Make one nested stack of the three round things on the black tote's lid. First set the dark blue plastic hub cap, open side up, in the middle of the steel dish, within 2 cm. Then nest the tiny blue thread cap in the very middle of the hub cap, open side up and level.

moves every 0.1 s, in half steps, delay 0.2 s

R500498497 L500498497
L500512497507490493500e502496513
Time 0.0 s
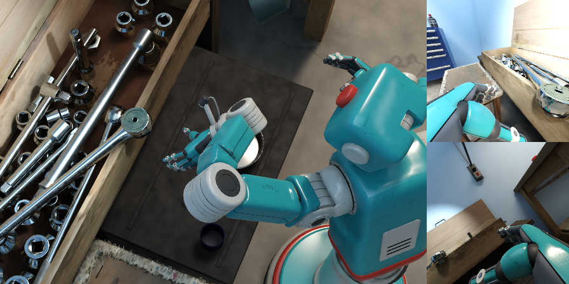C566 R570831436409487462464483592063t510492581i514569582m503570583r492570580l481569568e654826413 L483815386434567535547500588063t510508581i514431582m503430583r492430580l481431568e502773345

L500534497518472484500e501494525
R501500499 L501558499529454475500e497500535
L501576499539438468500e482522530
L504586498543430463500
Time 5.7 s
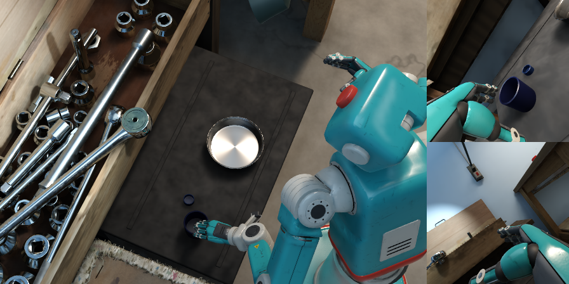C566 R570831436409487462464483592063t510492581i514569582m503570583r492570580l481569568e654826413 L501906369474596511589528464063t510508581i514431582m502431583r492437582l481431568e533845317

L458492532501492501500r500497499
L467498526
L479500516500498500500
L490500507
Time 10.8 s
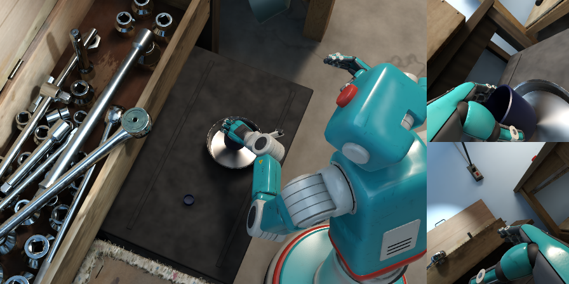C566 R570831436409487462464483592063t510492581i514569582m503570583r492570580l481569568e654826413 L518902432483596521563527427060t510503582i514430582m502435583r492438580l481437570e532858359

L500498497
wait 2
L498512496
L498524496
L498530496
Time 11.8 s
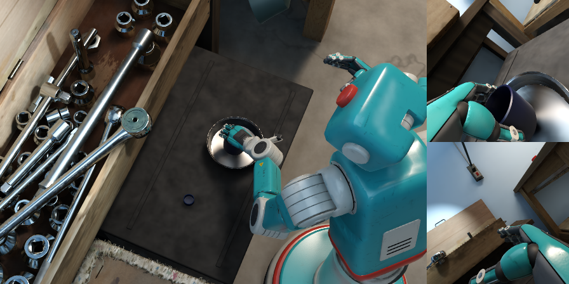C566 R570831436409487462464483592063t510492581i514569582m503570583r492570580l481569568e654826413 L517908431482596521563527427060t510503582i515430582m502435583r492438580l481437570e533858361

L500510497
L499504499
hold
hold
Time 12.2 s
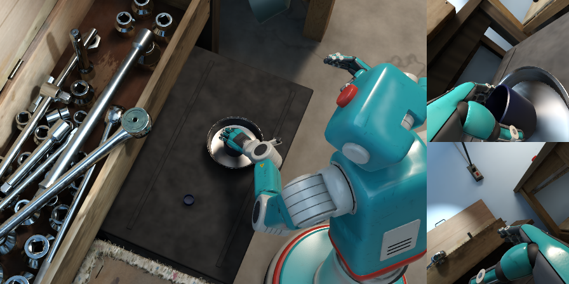C566 R570831436409487462464483592063t510492581i514569582m503570583r492570580l481569568e654826413 L517912431482596521563527427060t510502582i514429582m502435583r492437580l481437570e534858363

hold
Lt501492501i500504501m500502500
Lt500501500i500501500m500501500
Lt500502500i500501500m500498500r500498500l500498499
Lt500502500i500501500m500497500r500497500l500497499
Lr500497500
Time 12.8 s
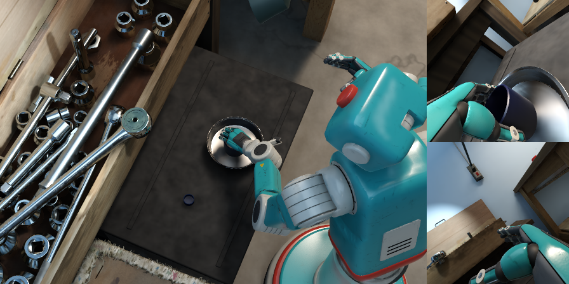C566 R570831436409487462464483592063t510492581i514569582m503570583r492570580l481569568e654826413 L517912431482596521563527427063t510505582i514428581m502435583r492437580l481437570e535858363

hold
L500492497
L500474497
L499458499t500498500
L500448500t500499500
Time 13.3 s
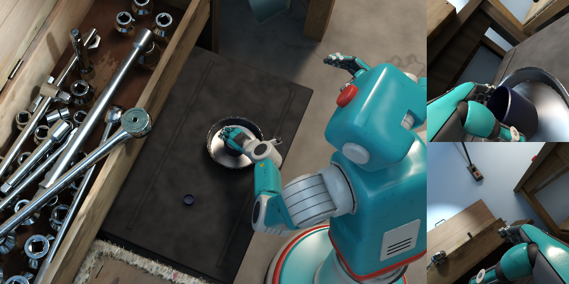C566 R570832436409487462464483592063t510492581i514569582m503570583r492570580l481569568e654826413 L517910431482596521563527427063t510506582i514430582m502432583r492434580l481434569e534858362

L501452499t500502500m500498500r500495500l500495497e481498488
L501464499i500498500
L500478497r500497500l500497498
Lt500501500i500499500m501500500l499500500
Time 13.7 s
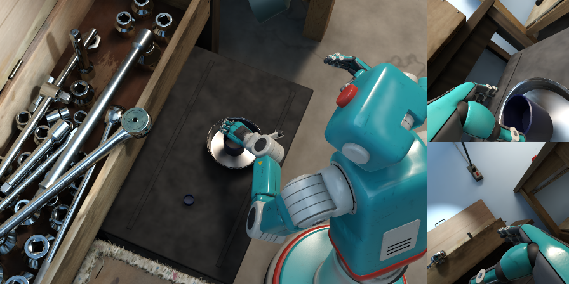C566 R570832436409487462464483592063t510492581i514569582m503570583r492570580l481569568e654826413 L517901431482596521563527427063t510507582i514431582m502431583r492431580l481432568e532858359

Ll500501500
hold
hold
L490498488500498500500t500488501i500512501m500512500r500512500l500509504
L475498474500492500500t500486501l500512503
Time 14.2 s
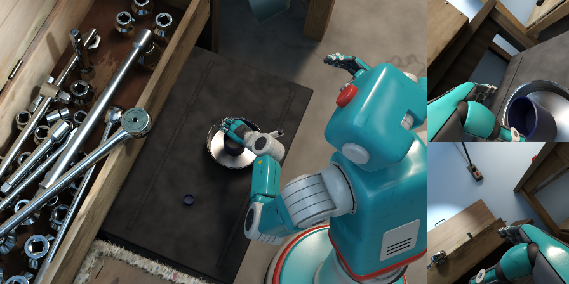C566 R570831436409487462464483592063t510492581i514569582m503570583r492570580l481569568e654826413 L517899431482596521563527427063t510508581i514430582m503430583r492430580l482433568e530858358

L461500457501486501500t500488500i500511500m500511500r500511500l500512502
L449502441500482500500t500491500i500509500m500512500r500512500l500513500
L440506430500480500500t500488500i500511500m500512500r500512500l500511500
L437512427500478500500t500487500i500511500m500513500r500512500l500505500
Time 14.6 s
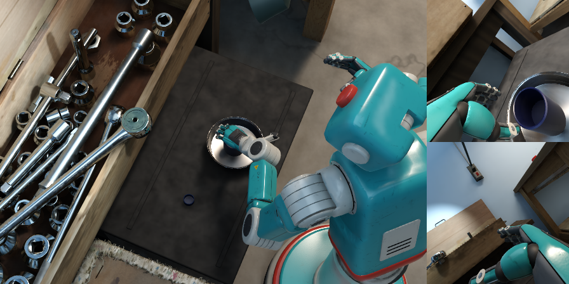C566 R570831436409487462464483592063t510492581i514569582m503570583r492570580l481569568e654826413 L513899426481596520567527431042t510495582i514443583m503442583r492442580l482445572e529857354

L436520428500476500500t500495499m500506499r500506500l500504500
L437528430500476500500t500497499i500504499r500505500l500502500e486488471
L440532432500478500500t501487496i500508498m500504499
L446534438500478500500t500497500i500502500m500502500
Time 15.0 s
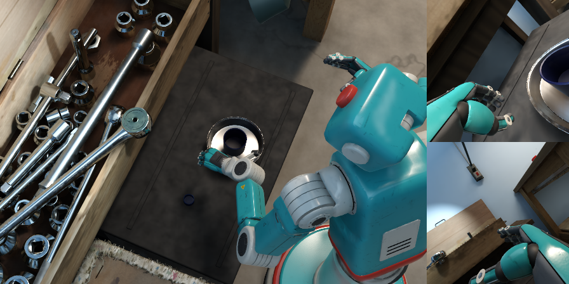C566 R570831436409487462464483592063t510492581i514569582m503570583r492570580l481569568e654826413 L500902411479596516577527442017t510483582i514455583m503456583r492455581l482455572e526856344

L458534449500482500500t501486495i500508498m500504499
L468528461499486501500t499504501i500499500m500499500
L479518475499490501500t499505502i500497501
L487510485
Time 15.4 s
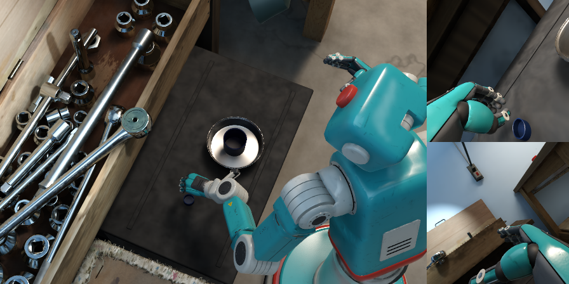C566 R570831436409487462464483592063t510492581i514569582m503570583r492570580l481569568e654826413 L488909398476596513585527455005t511475580i514461582m503459582r492458581l482456572e525854340

L494504492500498500500
hold
hold
hold
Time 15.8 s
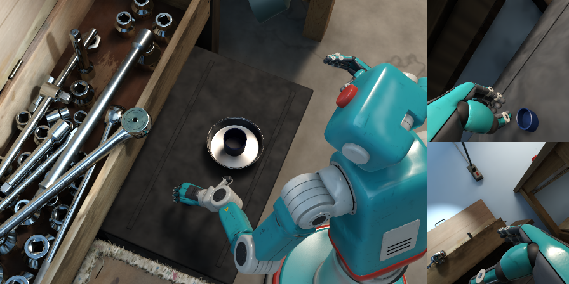C566 R570831436409487462464483592063t510492581i514569582m503570583r492570580l481569568e654826413 L485912394475596511587527459011t509479582i514458583m503458582r492458581l482456572e525854340

hold
hold
hold
L501500501
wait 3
L497508500
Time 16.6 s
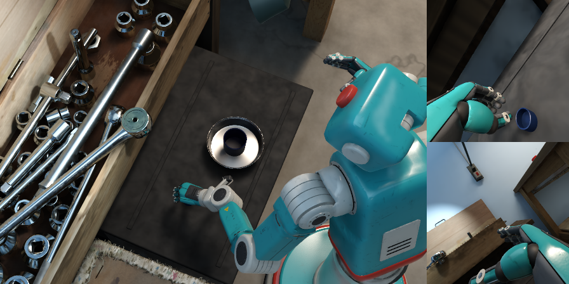C566 R570831436409487462464483592063t510492581i514569582m503570583r492570580l481569568e654826413 L485912395475596511587527459012t509480582i514458583m503458582r492458581l482456572e525855340

L494518503
L496522504
L499520501
L501518499
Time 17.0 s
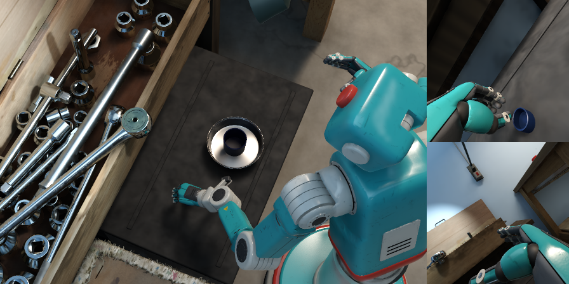C566 R570831436409487462464483592063t510492581i514569582m503570583r492570580l481569568e654826413 L484914395475596511587527459012t509480582i514458583m503458582r492458581l482456572e525855342

L501516499
L501512499
L500508500
L500506500
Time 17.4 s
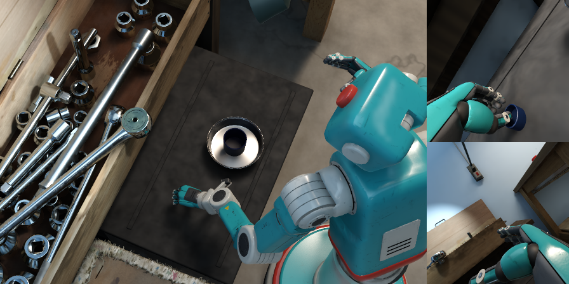C566 R570831436409487462464483592063t510492581i514569582m503570583r492570580l481569568e654826413 L484919395475596511587527459012t509480582i514458583m503458582r492458581l482456572e527856346

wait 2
Lt501502500
Lt501496501i500506500m500504501r500506500l500505500
Lt500496501
Lt500496500i500507499m500505500r500506500l500505500
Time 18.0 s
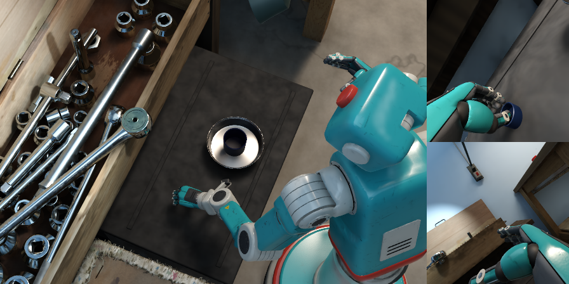C566 R570831436409487462464483592063t510492581i514569582m503570583r492570580l481569568e654826413 L484920395475596511587527459010t509478582i514458583m503458582r492458581l482456572e527856348

Lt500495499i500502499m500506499r500505500l500505500
L501498499t500496500m500506500l500505500
Lt500497499i500503499m500500499r500504499l500505500
Lt501495498i500505499
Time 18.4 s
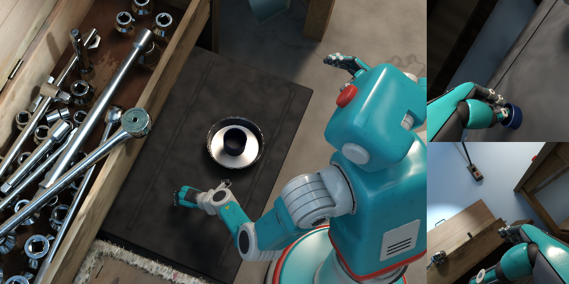C566 R570831436409487462464483592063t510492581i514569582m503570583r492570580l481569568e654826413 L484920395475596511587527459001t510474582i514463583m503464583r492465581l482463572e527856348

L499492499t501494498i500506499m500501499r500503500l500503500
L500486500
L501486499m500503499
L500490497
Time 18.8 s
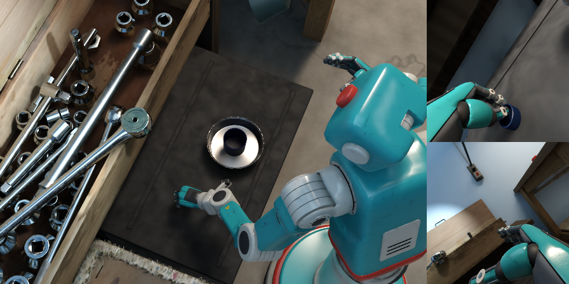C566 R570831436409487462464483592063t510492581i514569582m503570583r492570580l481569568e654826413 L484920395475596511587527459000t510473582i514464583m503463582r491469580l481468572e527856347

L499494499
hold
hold
Lt501495498i499503499m500499500r500499500l500499500
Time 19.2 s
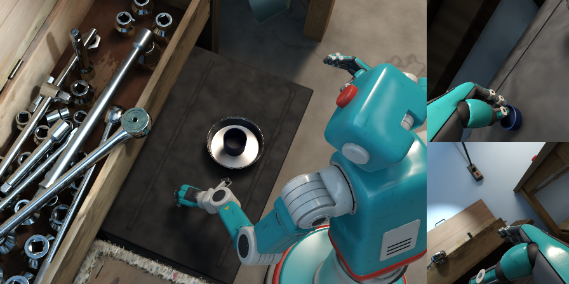C566 R570831436409487462464483592063t510492581i514569582m503570583r492570580l481569568e654826413 L484918395475596511587527459000t510473583i514464583m503464582r492471581l482469572e526856345

Ll499498500
Lm500499500l499498501
Lm500498501r500498501
Lm500498501r500498501l499498501
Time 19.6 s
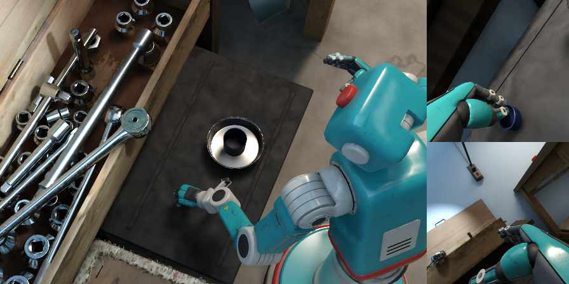C566 R570831436409487462464483592063t510492581i514569582m503570583r492570580l481569568e654826413 L484918395475596511587527459000t510473582i514464583m503463583r492470581l481468572e526856345

Lm500498501r500498501
Lt501496499i500504498m500498501r500498501
Lm500498501r500498501l500499500
Lm500498501r500498501
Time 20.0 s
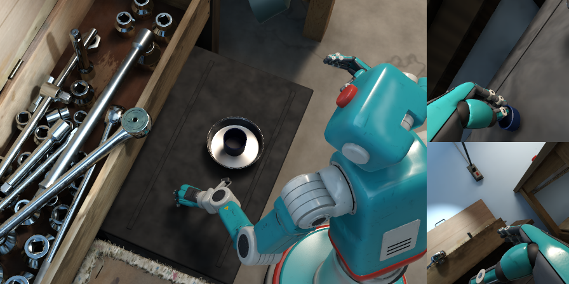C566 R570831436409487462464483592063t510492581i514569582m503570583r492570580l481569568e654826413 L484918395475596511587527459000t509473582i514464583m503461584r492468581l480466574e526856345

Li500503499m500498501r500498501l500499500
Lm500498501r500497501l499498500
Lm501497501
L501494499m501480502r500481503l498490501
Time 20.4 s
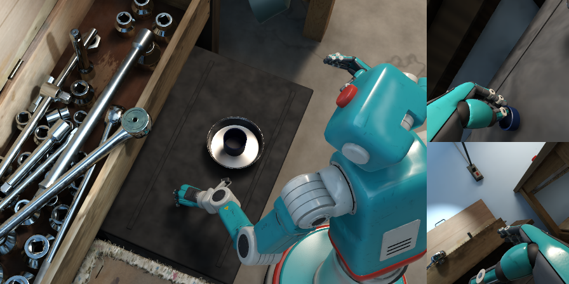C566 R570831436409487462464483592063t510492581i514569582m503570583r492570580l481569568e654826413 L484918395475596511587527459001t509473582i514464583m503459585r492465583l480465574e526856345

L504480504500506500500m500476502r500476502l499482500
L509464511500512500500m500476499r500477500l500483499
L520444522500520500500m500476494r499482496l504486497
L532432533500526500500m500477491r499485495l502488496e470480474
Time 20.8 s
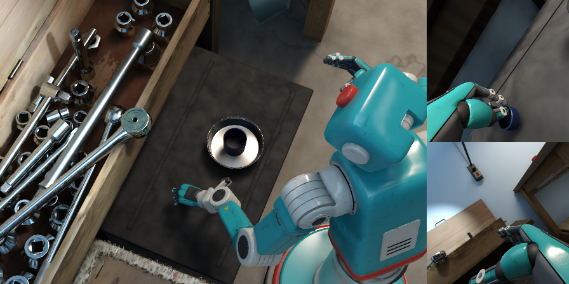C566 R570831436409487462464483592063t510492581i514569582m503570583r492570580l481569568e654826413 L484916396476596512586527458010t509473582i514464583m503441588r491448586l478454575e526856344

L545436548501530499500m500478488r499489496l500488495
L557450562500532497500
L566468573499534499500
L569484579500534500500
